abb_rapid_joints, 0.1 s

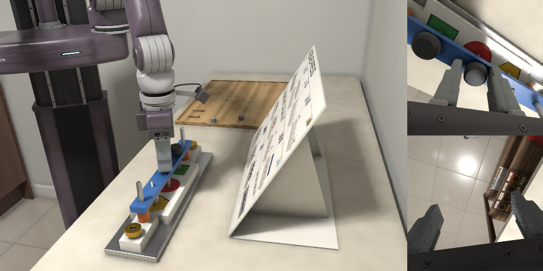R joints -16 -14 39 108 0 46 16, 332 -110 310, 0 0 -100, 0 100 0, 94. L joints 9 43 30 80 1 28 -106, 478 256 93, -1 -1 -100, 99 -11 -1, 37. Torso joints 840. Base. Camera 1166 206 465, -89 17 -42, 22 97 -6
T_ROB_R: MoveAbsJ [-16.2,-13.6,39.0,108.2,-0.1,46.4,16.3], vmax, fine, tool0;
T_ROB_R: g_MoveTo 94.0;
T_ROB_L: MoveAbsJ [9.2,42.8,30.4,79.6,0.6,27.9,-106.1], vmax, fine, tool0;
T_ROB_L: g_MoveTo 36.9;
Set_torso [839.8];
Set_base [0.0,0.0,0.0];

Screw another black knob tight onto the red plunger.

T_ROB_L: MoveAbsJ [9.3,42.7,30.3,79.7,0.9,27.8,-78.1], vmax, fine, tool0;
Set_base [0.1,0.0,0.0];
